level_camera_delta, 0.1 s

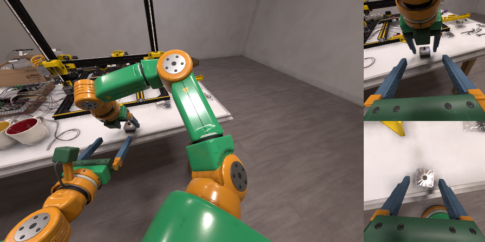R -217 350 342, -3 89 45, 100 0 7, 64. L -209 303 230, -6 30 95, 100 0 6, 80. Camera 392, 0 69 73, 100 0 0

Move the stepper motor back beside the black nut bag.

R500516509500500500500 L500500500500500500501
